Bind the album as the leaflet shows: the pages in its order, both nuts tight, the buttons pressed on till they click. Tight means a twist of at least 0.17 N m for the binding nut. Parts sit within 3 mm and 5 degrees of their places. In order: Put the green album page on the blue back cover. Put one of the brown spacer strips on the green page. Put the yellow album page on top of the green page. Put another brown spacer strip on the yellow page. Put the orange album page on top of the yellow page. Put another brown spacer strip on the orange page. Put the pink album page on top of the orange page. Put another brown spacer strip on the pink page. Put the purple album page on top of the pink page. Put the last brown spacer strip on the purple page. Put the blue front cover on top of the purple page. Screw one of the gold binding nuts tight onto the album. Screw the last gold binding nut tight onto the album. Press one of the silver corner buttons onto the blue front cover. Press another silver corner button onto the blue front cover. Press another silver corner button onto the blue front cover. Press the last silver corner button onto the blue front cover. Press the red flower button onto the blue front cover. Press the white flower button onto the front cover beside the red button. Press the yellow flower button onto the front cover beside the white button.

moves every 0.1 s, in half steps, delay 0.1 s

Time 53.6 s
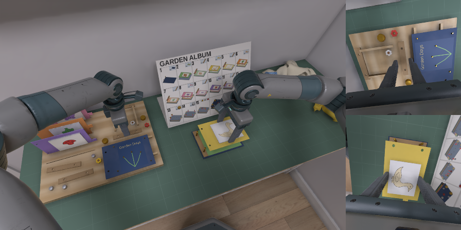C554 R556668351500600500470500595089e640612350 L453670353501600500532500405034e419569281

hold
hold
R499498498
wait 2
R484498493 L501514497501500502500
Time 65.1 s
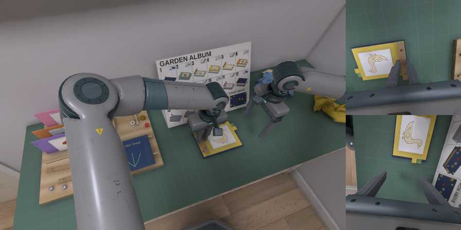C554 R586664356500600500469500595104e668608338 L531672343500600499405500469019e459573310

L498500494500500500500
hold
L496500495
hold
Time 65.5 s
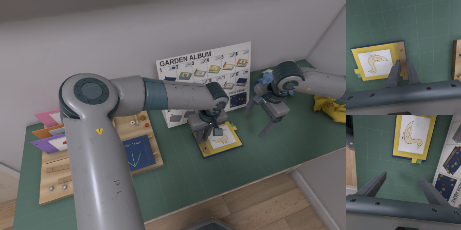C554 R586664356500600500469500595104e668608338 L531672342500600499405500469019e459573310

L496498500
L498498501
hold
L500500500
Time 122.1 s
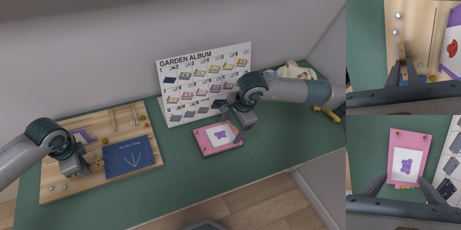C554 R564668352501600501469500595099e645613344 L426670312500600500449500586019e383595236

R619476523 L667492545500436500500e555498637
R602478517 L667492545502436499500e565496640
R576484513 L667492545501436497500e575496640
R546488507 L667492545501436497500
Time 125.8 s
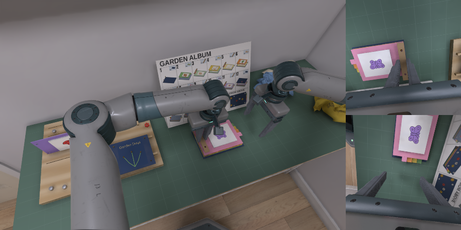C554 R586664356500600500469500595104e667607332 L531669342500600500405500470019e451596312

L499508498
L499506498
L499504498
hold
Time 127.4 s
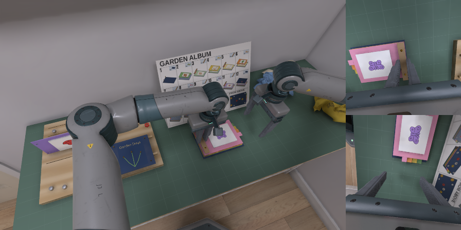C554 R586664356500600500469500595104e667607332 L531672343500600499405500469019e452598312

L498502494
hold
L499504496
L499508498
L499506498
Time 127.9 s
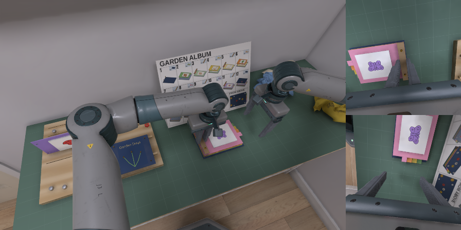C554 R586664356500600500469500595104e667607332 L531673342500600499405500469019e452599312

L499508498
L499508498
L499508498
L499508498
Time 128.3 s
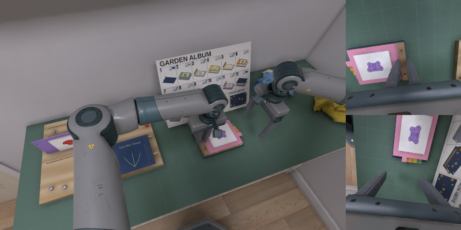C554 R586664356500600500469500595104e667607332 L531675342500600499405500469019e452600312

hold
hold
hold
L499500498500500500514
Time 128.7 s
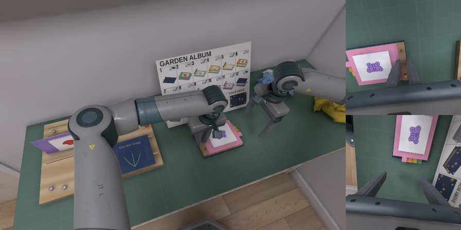C554 R586664356500600500469500595104e667607332 L531676342500600499405500469019e452600312

L499498498500500500508
hold
hold
L497490497
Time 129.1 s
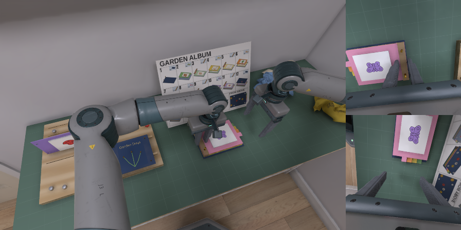C554 R586664356500600500469500595104e667607332 L531676342500600499405500469027e452600312

L497464497
L484438498500496500500
L440430496500482500500
Re498504501 L391438492500466500500e406460460
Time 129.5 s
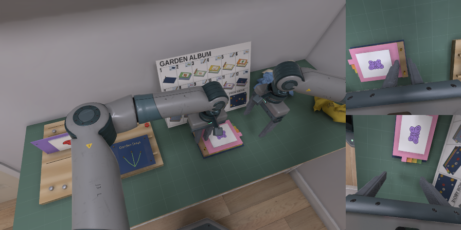C554 R586664356500600500469500595104e667607332 L530670343500600499405500468027e452598312

L349452489500452500500e378468443
L333460487500448500500e368474428
Re499500503 L331464488500446500500e370480423
L331466488500446500500e377482414
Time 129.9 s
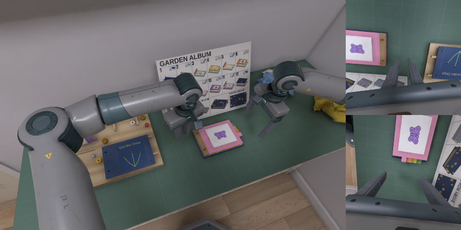C554 R586664356500600500469500595104e667607332 L507662341500600500416500445027e434592304

L331464488498446501500
L331466488498446501500
L331466488499446503500
L330466489499446503500
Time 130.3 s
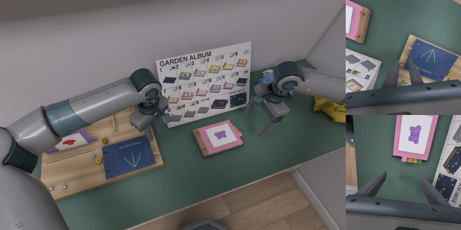C554 R586664356500600500469500595104e667607332 L480656340501600499437500422027e414589289

L330466489501446502500e424486408
L330466489500446500500e430484405
L330466489501446502500
L331466488500446500500
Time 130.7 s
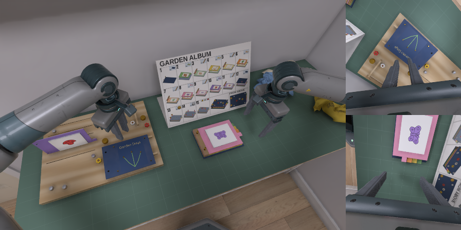C554 R586664356500600500469500595104e667607332 L452651338501600500464500407027e400587273

L331468488499446503500
L330470489499444503500
L330476489499446503500e472492440
L331482488501446502500
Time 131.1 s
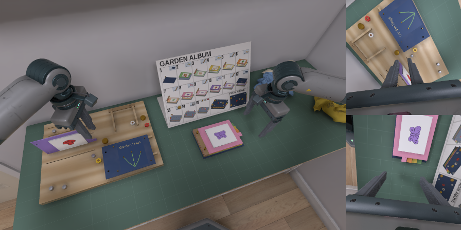C554 R586664356500600500469500595104e667607332 L424646337501600499494499400027e392586260

L336488488501448502500
L349490489501452502500
L382494491501462502500
L417496492501472502500
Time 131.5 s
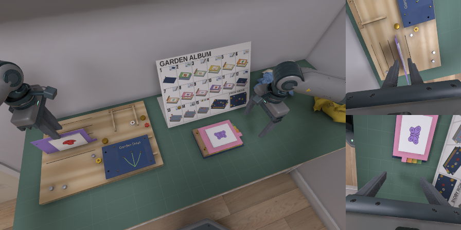C554 R586664356500600500469500595104e667608332 L398644335501600499523499403027e389585251

L455496496
hold
hold
hold
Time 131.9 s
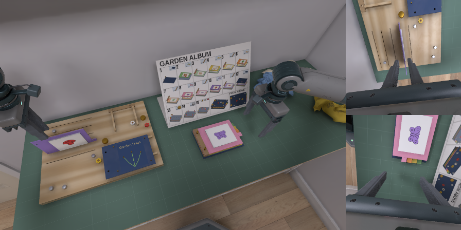C554 R586664356500600500469500595104e667608332 L390644335501600500532499405027e388586250

hold
hold
hold
L506498498
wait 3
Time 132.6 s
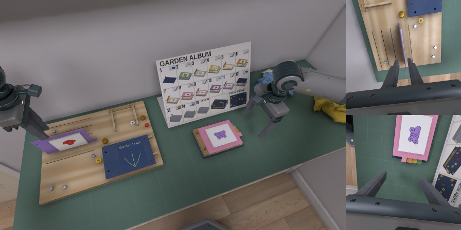C554 R586664356500600500469500595104e667608332 L390644335501600500532500405027e388586250

L501502497
L501516497
L501534497
L501544497501500502500
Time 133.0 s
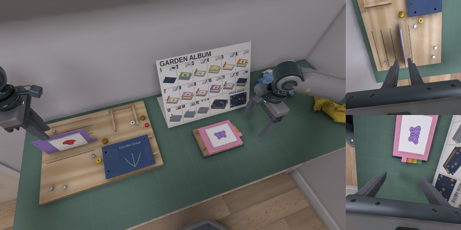C554 R586664356500600500469500595104e667608332 L390645335501600500532499405027e388586250

L501544497e499516503
L501530497e500508506
L501514497
hold
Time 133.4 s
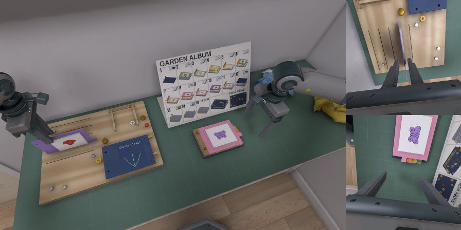C554 R586664356500600500469500595104e667607332 L390652335500600500531500405027e387589249

hold
hold
L502498499500500500473
hold
hold
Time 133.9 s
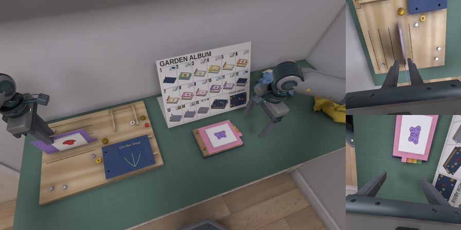C554 R586664356500600500469500595104e667607332 L390652334500600500532500405015e387589249

L501498497
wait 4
L500498496
hold
hold
R481494497503496503500 L500470496
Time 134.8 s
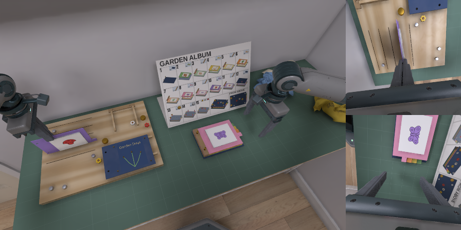C554 R586664356500600500469500595104e667607332 L390652334500600500531500405001e387589249

R458488493507490508500 L503442497
R420480489512480514500 L513412501
R388472484517472521500 L530402505
R360464483522464528500 L555416508497494497500e518462534
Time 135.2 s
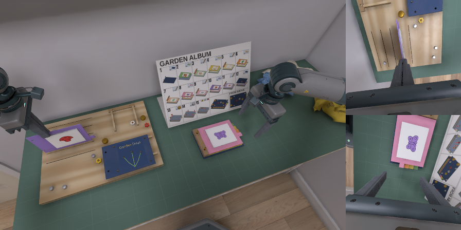C554 R578662355495600504463494593104e665608334 L391644334500600500531500405001e387586249

R342460482525460531500 L578438507493484492500e520468535
R334456478526458533500 L593462501487466484500
R331456477526458533500e408512545 L603474493480450478500
R331454475526458533500e405510542 L609480487476438473500
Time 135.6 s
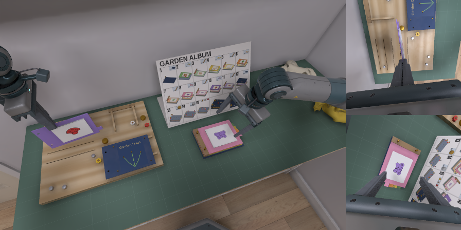C554 R553656353477596515446475580104e653610341 L403634336505600496542494409001e390581254

R331454475526456533500 L614484484475434469500
R330454473526456533500 L619486485474432467500
R336454473526458533500 L617486485475432469500
R363460475522466528500 L601486488479442474500e503502507
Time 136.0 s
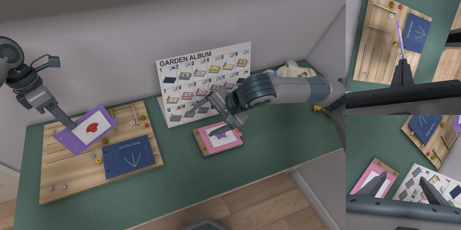C554 R525649349456588520435454560104e637611348 L421631334525596488569474433001e392581258

R394470482518474523500 L578488490483456479500e502490499
R419476487514480518500 L562490493489466483500e502468495
R430478487510482515500 L555492493490472485500e508440493
R432478486510482515500 L556492495490472485500e517406489
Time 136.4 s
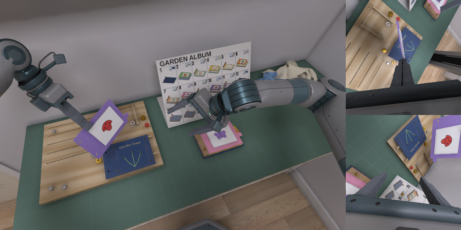C554 R507644346443580520433441545104e625614351 L434630332539591487580460455001e392579258

R426478487512480514500 L556490495490470485500e527386491
R419476485513478516500 L558490494488466486500e536380494
R414474485514478518500 L558488494488464486500e542386496
R404470480514474520500 L554490496488464486500e543402500
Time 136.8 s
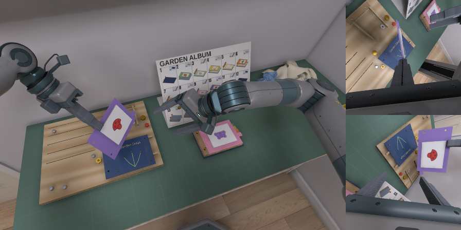C554 R494640344434573518434433533104e617616352 L444629332549587488582450472001e396563256

R384464480519470525500 L548490496490468487500e539422501
R381462477520468524500 L538492498492476490500e532446504
R397468479517474521500 Le519470505
R427476484513482516500
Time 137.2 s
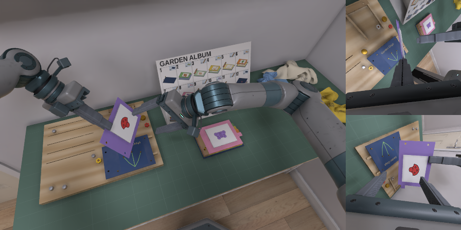C554 R475635341424563513439423515104e606618353 L451628331556582492582443489001e402548255

R452484489509488512500
R473490491
hold
R497496497501498502500
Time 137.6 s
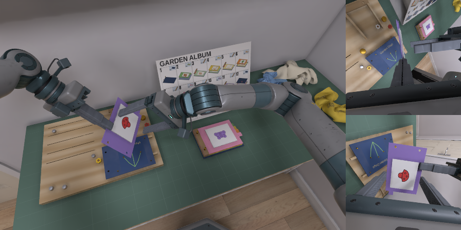C554 R467633339419558510443418508104e600620352 L452628331557582493581443491001e403546255

hold
hold
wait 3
R506498500 L504498499
hold
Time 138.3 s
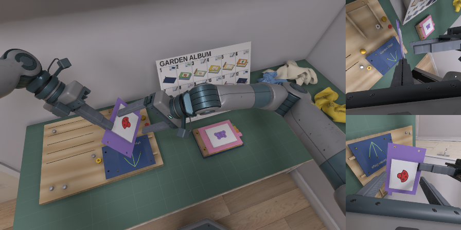C554 R466633339419558510443418507104e599620352 L452628331557582493581443490001e403546255

hold
R506498498
hold
hold
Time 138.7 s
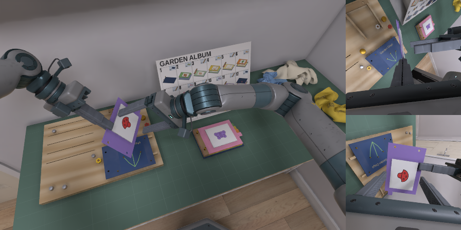C554 R467633339419557510443418507104e600620352 L452628331557582493581443490001e403546255

hold
R487508501500500500497
R475518502500500500507 L504496499
R467524503
R469522504
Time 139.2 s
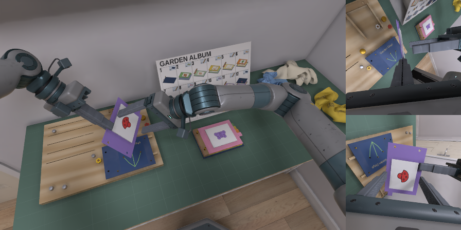C554 R466634339419558510443418507101e599620352 L452628331557582493581443490001e403546255

R475518502
R482512503
R489506500
hold
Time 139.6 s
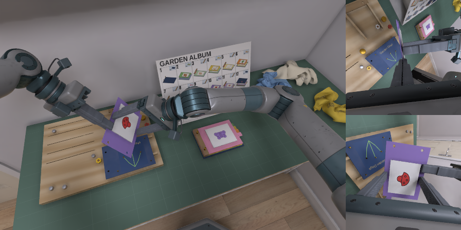C554 R461638340419558510443418507101e594623351 L452628331557582493581443490001e403546255

hold
hold
R501500497500500500469
hold
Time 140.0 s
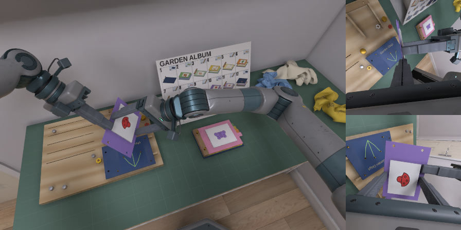C554 R460638340419557510443418507101e594623351 L452628331556582493582443491001e403546255

hold
hold
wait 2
L504496499502500499515
hold
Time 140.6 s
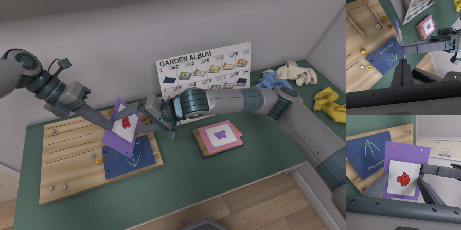C554 R460638340418557510443418507089e594623351 L452628331556582492582443491001e403546255

R502498499
hold
L497488499
L486470501
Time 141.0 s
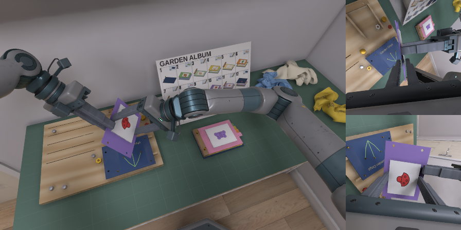C554 R460638340419558510443418507089e594623351 L452628331557582493582443490016e403546255

L475456502
L471450503
R513500499499504498500 L477460501
R531506503495510493500
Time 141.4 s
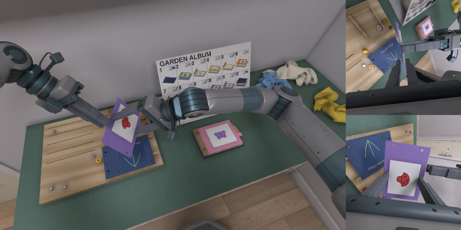C554 R460638340419558510443418507089e594623351 L448623332557582493581443490016e403545254

R564516509488520487500 L496488500
R598526513481530480500
R627536516475538471500
R645540517471544466500e565472506
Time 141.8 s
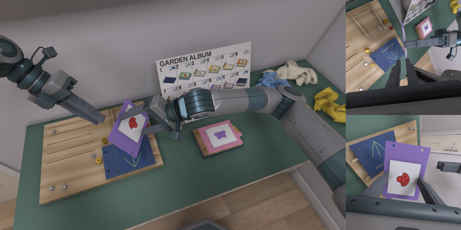C554 R468640341423563514439422517089e598623351 L446620332557582493581443490016e403545253

R655542520470548463500
R656544519470548463500
R658544518470548463500
R660542518470548463500
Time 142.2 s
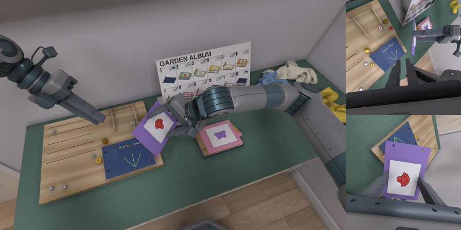C554 R491647345441578520434439544089e609619352 L446620332557582493581443490016e403545253

R661542515469548461500
R660540513469550461500
R660540511469548461500
R660540511470550463500
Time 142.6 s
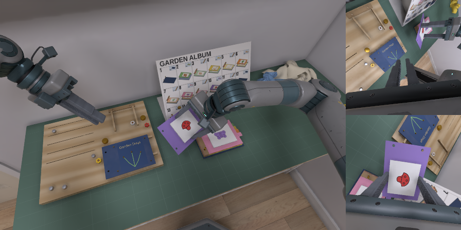C554 R517654348464591518440462570089e621616351 L446620332557582493581443490016e403545253

R662540511470548463500
R659538510470548463500
R639538507473542465500
R605540503479532474500
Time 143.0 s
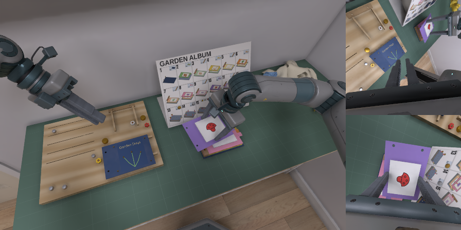C554 R542661350487599509457486589089e633614349 L446620332557582493581443490016e403545253

R565536502487520484500
hold
hold
hold
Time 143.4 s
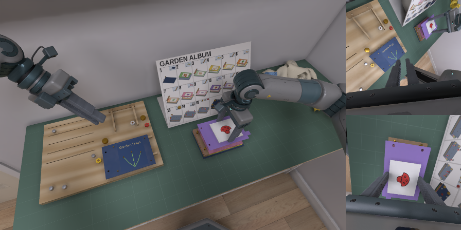C554 R556667351499600500469500595089e640615346 L446620332557582493582443490016e403545253

hold
hold
L501498497
hold
R499498498 L499500496
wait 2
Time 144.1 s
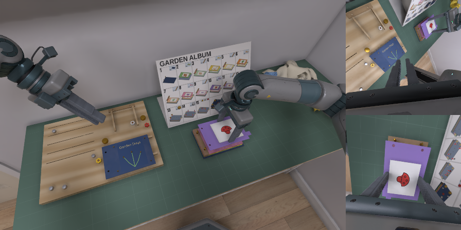C554 R556667351500600500469500595089e640615346 L446620332557582493582443490016e403545253

hold
hold
R487502494e483494507
R474504489501500497500e471486514
R472508490e467480515
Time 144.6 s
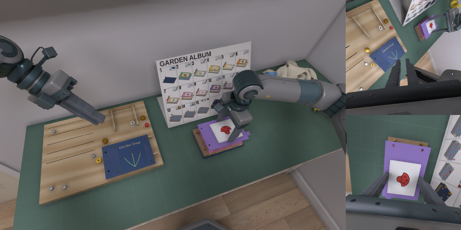C554 R555668350500600500470500595089e639615346 L446620332557582493582443490016e403545253

R482508492e480482510
R494512496e497492503
R499512498
hold
